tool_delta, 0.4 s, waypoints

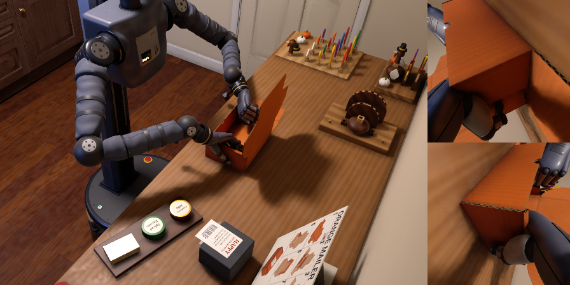R 119 1085 1071, 55 72 -42, 52 10 85, 6, tips 17 42 124, 21 64 123, 4 63 123, -13 66 121, -28 85 110. L 243 1064 1264, 84 39 -37, 43 -6 90, 0, tips 18 -36 106, 20 -50 106, 6 -46 63, -10 -43 56, -22 -42 51. Base. Camera 1118, 4 68 73, 100 -6 0

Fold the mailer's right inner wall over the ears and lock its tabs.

R509505510496497500494t500535480i500492497m500495498r500499500l500500500 L506502508499499501500t499481489i504518484m500500500r500501500l500500500 B500500500
